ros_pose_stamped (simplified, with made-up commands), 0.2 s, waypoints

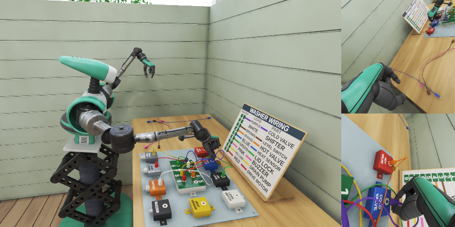R 679 -371 67, 37 -22 -90, 51 86 0, 3, tips 15 33 124, 16 57 126, 7 45 63, -10 43 57, -22 42 51. L 423 386 380, 0 -1 -100, -85 52 0, 16, tips 15 -25 124, 16 -68 125, 7 -43 74, -10 -40 65, -21 -39 60. Base. Camera 298 -1207 594, 17 93 -32, 98 -18 0
right_pose: {position: {x: 0.6788, y: -0.3711, z: 0.0670}, orientation: {x: 0.257, y: 0.941, z: -0.058, w: 0.212}}
right_gripper: {position: 0.0032}
right_thumb: {thumb_x: 0.0153, thumb_y: 0.0327, thumb_z: 0.1243}
right_index: {index_x: 0.0158, index_y: 0.0571, index_z: 0.1260}
right_middle: {middle_x: 0.0067, middle_y: 0.0447, middle_z: 0.0634}
right_ring: {ring_x: -0.0101, ring_y: 0.0434, ring_z: 0.0568}
right_little: {little_x: -0.0216, little_y: 0.0418, little_z: 0.0514}
left_pose: {position: {x: 0.4227, y: 0.3863, z: 0.3797}, orientation: {x: 0.488, y: -0.873, z: 0.003, w: 0.003}}
left_gripper: {position: 0.0158}
left_thumb: {thumb_x: 0.0152, thumb_y: -0.0251, thumb_z: 0.1241}
left_index: {index_x: 0.0155, index_y: -0.0683, index_z: 0.1251}
left_middle: {middle_x: 0.0065, middle_y: -0.0434, middle_z: 0.0739}
left_ring: {ring_x: -0.0095, ring_y: -0.0402, ring_z: 0.0655}
left_little: {little_x: -0.0214, little_y: -0.0389, little_z: 0.0599}
base: {forward: 0.0000, left: 0.0000, turn_left: 0.000}

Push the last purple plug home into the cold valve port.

right_pose: {position: {x: 0.6741, y: -0.3693, z: 0.0659}, orientation: {x: 0.257, y: 0.941, z: -0.059, w: 0.211}}
right_gripper: {position: 0.0000}
right_thumb: {thumb_x: 0.0166, thumb_y: 0.0403, thumb_z: 0.1222}
right_index: {index_x: 0.0168, index_y: 0.0476, index_z: 0.1230}
right_middle: {middle_x: 0.0066, middle_y: 0.0447, middle_z: 0.0633}
right_ring: {ring_x: -0.0102, ring_y: 0.0434, ring_z: 0.0567}
right_little: {little_x: -0.0211, little_y: 0.0418, little_z: 0.0515}
left_pose: {position: {x: 0.4229, y: 0.3862, z: 0.3796}, orientation: {x: 0.488, y: -0.873, z: 0.003, w: 0.003}}
left_gripper: {position: 0.0154}
left_thumb: {thumb_x: 0.0157, thumb_y: -0.0259, thumb_z: 0.1244}
left_index: {index_x: 0.0152, index_y: -0.0688, index_z: 0.1251}
left_ring: {ring_x: -0.0095, ring_y: -0.0402, ring_z: 0.0652}
left_little: {little_x: -0.0212, little_y: -0.0389, little_z: 0.0600}
